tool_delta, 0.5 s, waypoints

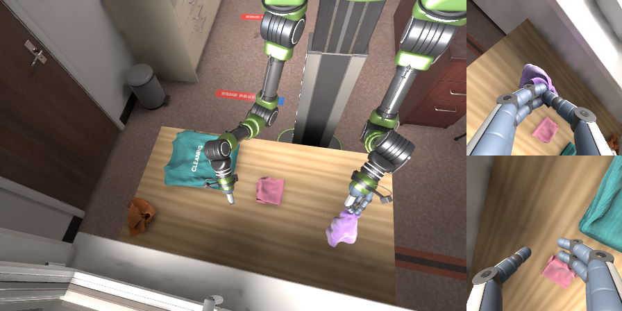R -137 1040 337, -3 99 -17, -31 15 94, 40, tips 0 -29 146, 12 28 147, -12 28 147. L 288 881 226, -8 91 -41, -87 -27 -41, 0, tips 0 5 145, 12 -6 147, -12 -7 147. Base. Camera 2022, -10 89 44, 99 11 0

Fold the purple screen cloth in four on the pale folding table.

R458463502496476501499t500500500i500500500m500501500 L499493497504505486500t500483491i500515493m500514494 B500500500
